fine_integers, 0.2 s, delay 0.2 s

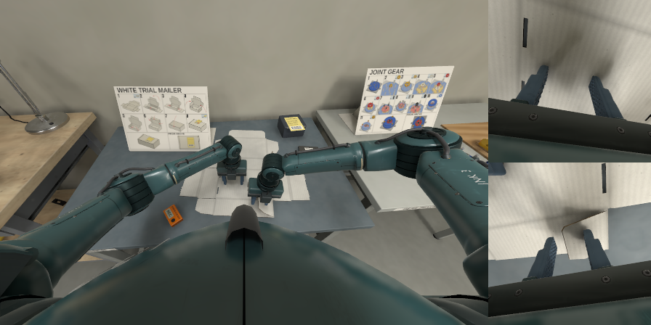R 386 -59 41, 0 11 -99, -1 -99 -11, 40. L 493 46 15, 0 0 -100, -1 -100 0, 60. Base. Head 0 50. Camera 104 0 602, 65 0 -76, 0 -100 0
38634,-5855,4121,-30338,125,12,4020,49260,4573,1483,-31415,208,-65,6013,0,0,0,-1,8715

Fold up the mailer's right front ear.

38722,-6172,1606,-30313,121,22,5014,49028,4749,384,-31377,140,70,6022,1,-2,0,7,8713
